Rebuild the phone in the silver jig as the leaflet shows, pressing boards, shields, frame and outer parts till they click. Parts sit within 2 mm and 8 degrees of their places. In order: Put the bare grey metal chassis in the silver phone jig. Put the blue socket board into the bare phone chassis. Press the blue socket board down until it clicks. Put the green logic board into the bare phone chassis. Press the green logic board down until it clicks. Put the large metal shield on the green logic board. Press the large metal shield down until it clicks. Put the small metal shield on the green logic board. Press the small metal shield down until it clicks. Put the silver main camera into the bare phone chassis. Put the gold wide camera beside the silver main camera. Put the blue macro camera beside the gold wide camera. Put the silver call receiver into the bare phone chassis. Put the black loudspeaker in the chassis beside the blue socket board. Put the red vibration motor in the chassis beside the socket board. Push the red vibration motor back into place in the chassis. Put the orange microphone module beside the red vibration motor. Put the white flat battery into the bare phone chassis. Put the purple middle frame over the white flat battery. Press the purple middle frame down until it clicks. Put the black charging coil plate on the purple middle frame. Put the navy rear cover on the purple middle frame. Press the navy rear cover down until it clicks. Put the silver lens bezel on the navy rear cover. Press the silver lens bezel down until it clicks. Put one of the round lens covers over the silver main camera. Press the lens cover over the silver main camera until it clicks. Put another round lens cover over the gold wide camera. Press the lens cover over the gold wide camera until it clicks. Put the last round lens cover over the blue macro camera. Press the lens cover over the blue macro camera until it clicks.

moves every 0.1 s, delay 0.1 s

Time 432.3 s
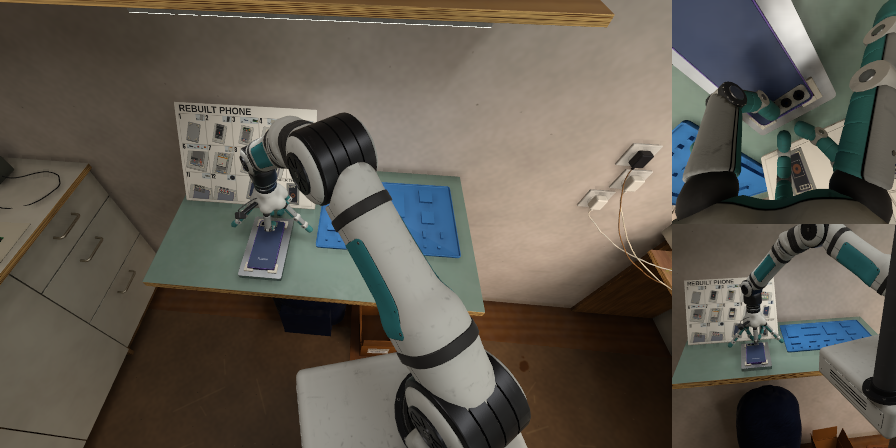C553 R452697407501600504509496600025t500479632i612463630m513516632r488517632l389464631e497575335

R501503498
R501503498
R501503499t500499502
hold
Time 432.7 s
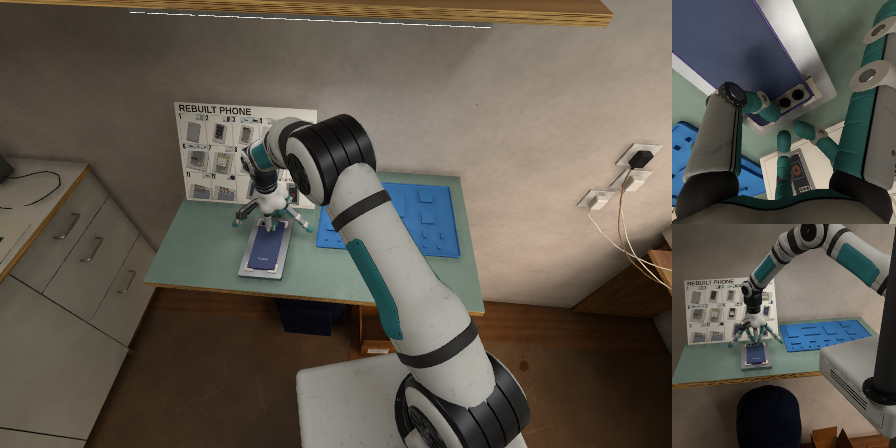C553 R452698407501600504509496600025t500480631i612463630m513516632r488517632l389464631e497575335

Rt500498503
hold
hold
R502494500t500493504m502504500r497503500
R502485499t500488504m504507500r495506500
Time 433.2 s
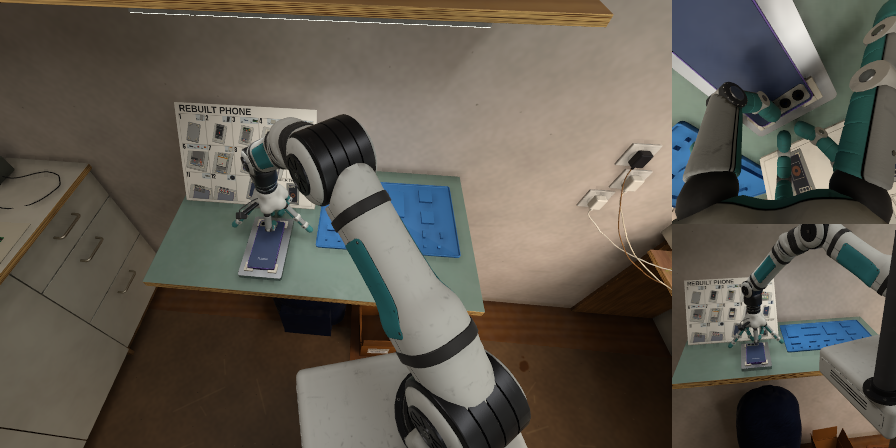C553 R452697407501600504509496600027t500479633i612463630m513517632r487517632l389464631e497575335

R501474491t500486502m506509501r494509501
R499466480500500500500t500489503m507510505r493510505
R498462470499500500500t500492506m507510509r493510509
R497462464498500500500t500492509m506508510r493510511
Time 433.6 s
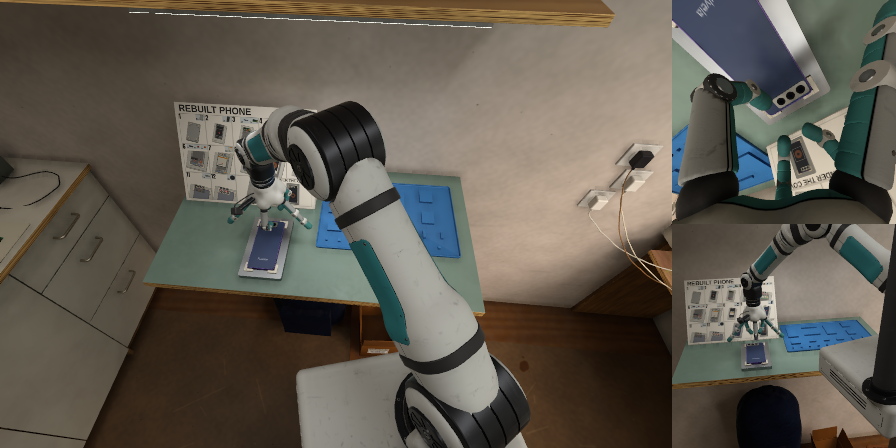C553 R452685399501600504509496600055t500463637i612463630m520528637r480528637l389464631e499564328

R497462462498500500500t500491509m507509510r495507508
R496465463498500500500t500490506m507509506r494509506
R498473471498500500500t500489503m507509503r493509503
R499482481498500500500t500489501m507509501r493510502
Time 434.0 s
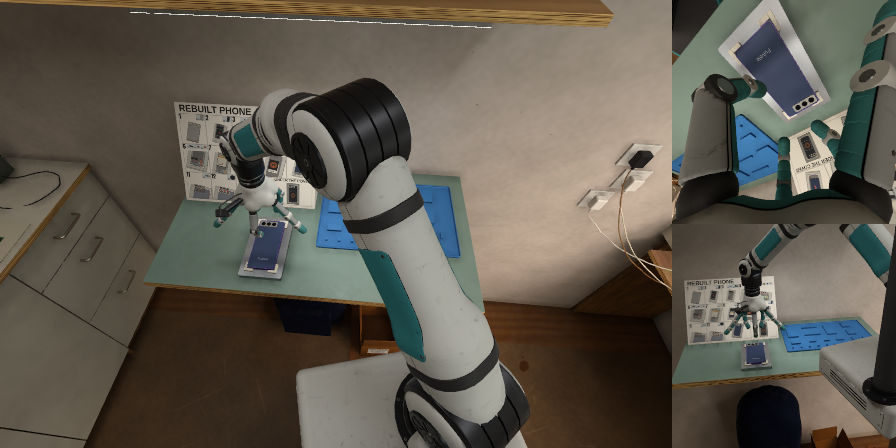C553 R450671385500600502509498600081t500451647i612463630m529539646r472539646l389464631e503552317

R500490491t500489500m507510500r493510500
R500495495t500489500m506509500r493509500
hold
hold
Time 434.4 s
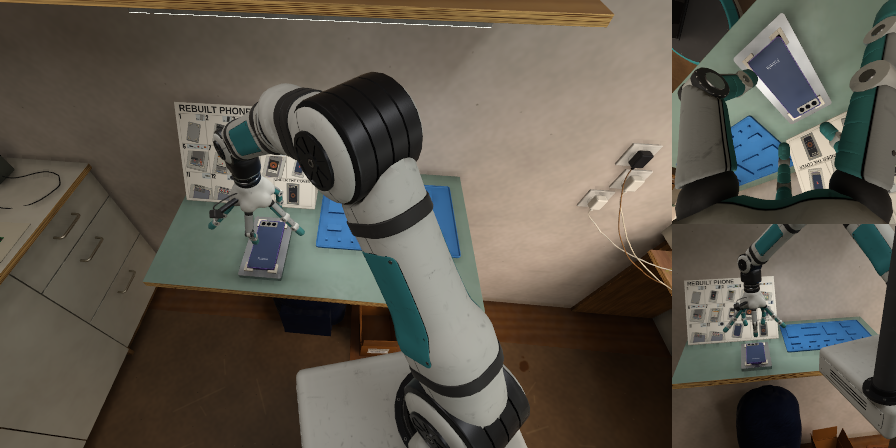C553 R449668382500600500509499600107t500438647i612463630m536549647r464550647l389464630e503551315

hold
Rm501501500
hold
hold
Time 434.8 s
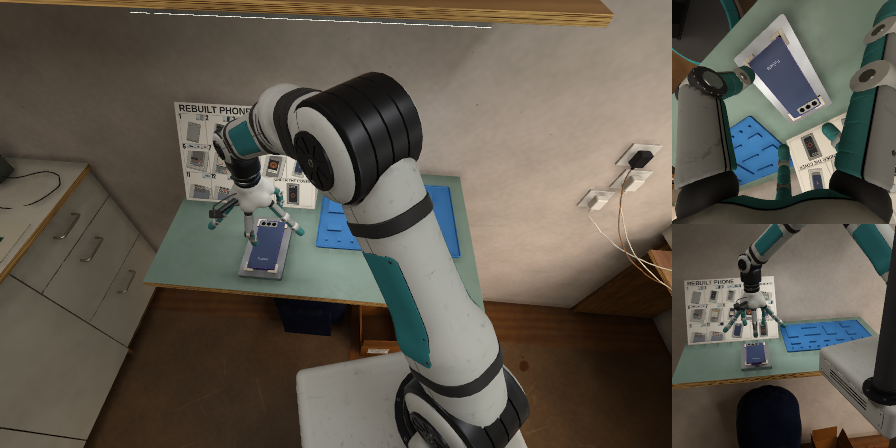C553 R449668382501600500509500600110t500437647i612463630m537551647r463551647l389464630e503551315

hold
hold
hold
hold
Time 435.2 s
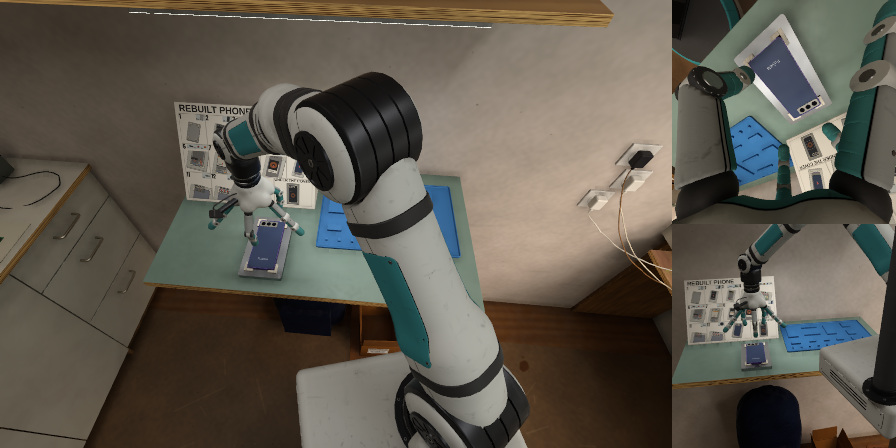C553 R449668382501600500509500600110t500437647i612463630m537551647r463551647l388464630e503551315

done
